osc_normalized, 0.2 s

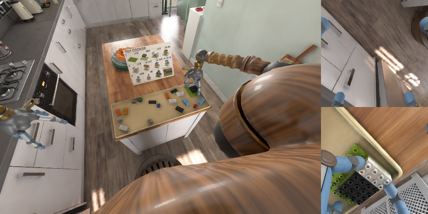R 609 -580 36, 0 0 -100, -5 -100 0, 56, tips 0 -37 177, 120 0 176, 0 39 177, -116 0 177. L 579 504 162, 0 0 -100, 0 -100 0, 195, tips 0 110 179, 110 0 179, 0 -110 179, -110 0 179. Camera 96 -27 766, 48 -22 -85, -42 -91 0

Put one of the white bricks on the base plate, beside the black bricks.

[0.007, -0.008, 0.027, 0.000, 0.000, 0.000, 0.55, 0.000, -0.138, 0.063, 0.000, 0.000, 0.000, 0.000, 0.189, 0.096, 0.000, 0.000, 0.000, 0.003, -0.004, 0.001, 0.000, 0.000, 0.000, -1.00, 0.000, 0.000, 0.000, 0.000, 0.000, 0.000, 0.000, 0.000, 0.000, 0.000, 0.000, 0.000]
